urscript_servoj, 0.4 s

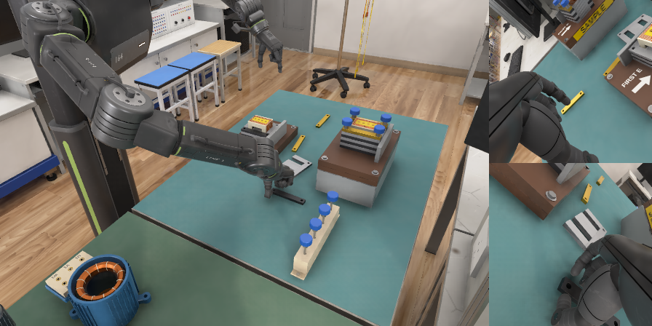R joints 69 34 -101 66 120 -38 -62, 563 -134 4, 0 0 -100, 29 96 0, 15, tips 14 20 91, 14 59 91, 5 37 62, -9 34 56, -18 33 50. L joints 104 82 -117 125 65 -44 31, 454 290 182, 0 0 -100, -93 38 0, 46, tips 12 1 104, 13 -79 105, 5 -37 62, -9 -34 55, -18 -33 50. Torso joints 741. Base. Camera 708 -842 617, -25 77 -58, 96 28 -3
servoj([1.2100, 0.5943, -1.7673, 1.1575, 2.0866, -0.6558, -1.0892]) # right
rq_move(207) # right
set_thumb([0.014, 0.020, 0.091]) # right
set_index([0.014, 0.059, 0.091]) # right
set_middle([0.005, 0.037, 0.062]) # right
set_ring([-0.009, 0.034, 0.056]) # right
set_little([-0.018, 0.033, 0.050]) # right
servoj([1.8152, 1.4357, -2.0485, 2.1866, 1.1375, -0.7697, 0.5336]) # left
rq_move(108) # left
set_thumb([0.012, 0.001, 0.104]) # left
set_index([0.013, -0.079, 0.105]) # left
set_middle([0.005, -0.037, 0.062]) # left
set_ring([-0.009, -0.034, 0.055]) # left
set_little([-0.018, -0.033, 0.050]) # left
set_torso([0.741])
set_base([0.000, 0.000, 0.0000])

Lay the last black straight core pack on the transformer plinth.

servoj([1.1905, 0.5777, -1.7657, 1.1247, 2.1013, -0.6506, -1.1189]) # right
rq_move(205) # right
set_thumb([0.014, 0.019, 0.090]) # right
set_index([0.013, 0.060, 0.092]) # right
set_middle([0.005, 0.037, 0.063]) # right
servoj([1.8146, 1.4332, -2.0487, 2.1839, 1.1390, -0.7689, 0.5331]) # left
rq_move(109) # left
set_thumb([0.013, 0.002, 0.104]) # left
set_ring([-0.009, -0.034, 0.054]) # left
set_base([0.000, 0.000, 0.0004])
